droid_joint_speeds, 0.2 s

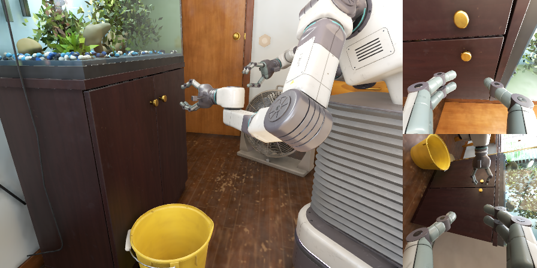R joints 69 30 -55 115 80 -44 -27, 634 113 711, 9 94 -33, 3 33 94, 50, tips 0 -34 146, 12 33 147, -12 33 147. L joints -8 41 3 122 -59 -40 -87, 620 458 667, 93 35 -9, 12 -6 99, 49, tips 0 34 146, 12 -33 147, -12 -33 147. Torso joints 23. Camera -270 887 852, 82 -47 -34, -50 -87 -1

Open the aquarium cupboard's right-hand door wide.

[-0.21, -0.05, 0.10, -0.11, 0.28, 0.26, -0.40, 0.60, 0.000, 0.000, 0.000, 0.000, 0.000, 0.000, 0.000, 0.000, 0.000, 0.54, -0.30, -0.45, 0.03, 0.30, -0.84, -0.42, 0.60, 0.000, 0.000, 0.000, 0.000, 0.000, 0.000, 0.000, 0.000, 0.000, 0.000]
